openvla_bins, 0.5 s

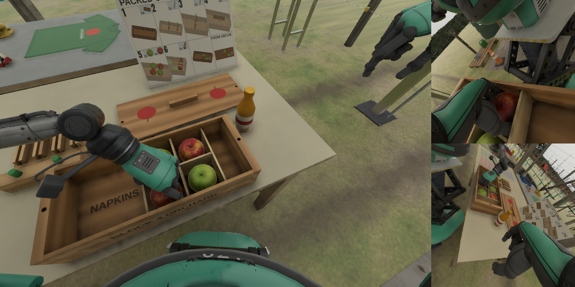R 356 -150 345, 1 55 84, -99 -10 7, 33, tips 15 14 124, 15 80 125, 6 44 74, -10 40 66, -22 39 60. L -120 116 399, 1 56 83, -93 -31 22, 43, tips 15 -8 125, 15 -86 126, 6 -45 63, -10 -42 56, -22 -42 51. Base. Head 3 49. Camera 453, -1 -55 -83

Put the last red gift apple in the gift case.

128 128 128 128 128 128 89 128 128 128 128 128 128 128 128 128 128 128 128 128 128 128 128 129 130 128 128 128 73 128 128 128 128 128 128 128 128 128 128 128 128 128 128 128 128 128 128 128 128
